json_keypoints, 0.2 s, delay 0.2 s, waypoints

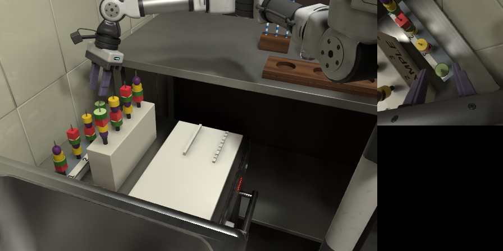R 825 205 180, 0 37 -93, 100 0 0, 42. Base. Camera 54 607 664, 57 -57 -59, -70 -71 1
{"arm": {"points": [824.8, 160.3, 291.4, 794.1, 205.0, 180.0, 855.6, 205.3, 180.1]}, "base": [0.0, 0.0, 0.000]}

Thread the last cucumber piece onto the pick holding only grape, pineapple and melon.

{"arm": {"points": [825.6, 137.9, 380.2, 785.8, 182.5, 268.8, 865.4, 182.9, 269.0]}}
